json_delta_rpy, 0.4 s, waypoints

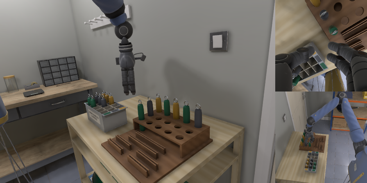R 601 -511 218, 6 7 -100, -73 -67 -9, 29, tips 0 -27 177, 15 25 178, -15 25 178. Base. Camera 67 -1084 432, 68 67 -28, 68 -73 -10

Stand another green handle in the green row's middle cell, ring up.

{"arm": {"position": {"x": 6.0, "y": -48.4, "z": -15.5}, "rotation": {"roll": -0.9, "pitch": 0.1, "yaw": -0.5}, "thumb": {"thumb_x": 0.0, "thumb_y": -0.3, "thumb_z": 0.1}, "index": {"index_x": 0.0, "index_y": -0.1, "index_z": 0.1}, "middle": {"middle_x": 0.0, "middle_y": -0.7, "middle_z": -0.1}}}
